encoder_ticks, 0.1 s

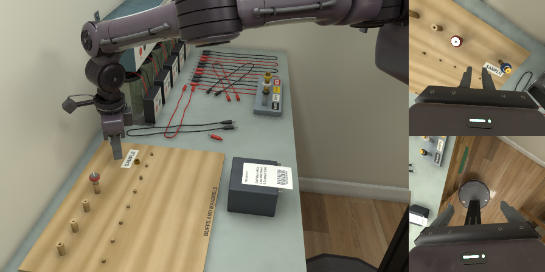R joints 157 23 -123 137 -43 40 -157, 300 -67 323, 0 0 -100, 0 -100 0, 110. L joints 78 94 -101 70 -67 8 151, 300 673 89, 1 0 -100, 99 -11 0, 23. Torso joints 831. Base. Camera -436 731 635, 76 -30 -58, -36 -93 1
3835,2305,644,3605,1563,2500,261,110,2933,3115,894,2845,1282,2144,3771,23,831,0,0,2048

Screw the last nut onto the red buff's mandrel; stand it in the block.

3835,2305,645,3606,1563,2501,263,110,2914,3092,887,2899,1315,2126,3791,23,831,0,0,2048
